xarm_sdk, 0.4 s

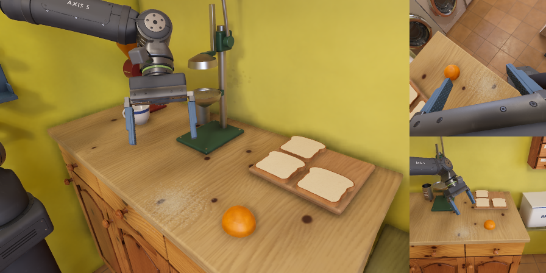R 193 -473 197, -49 -34 -80, -58 82 0, 110. Camera -161 -772 433, 77 44 -47, 47 -88 -5
arm.set_servo_cartesian([193.5, -472.9, 197.2, 179.9, -36.8, -144.7])
arm.set_gripper_position(850)

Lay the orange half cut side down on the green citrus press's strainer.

arm.set_servo_cartesian([216.3, -518.4, 138.9, 179.9, -49.4, -132.4])
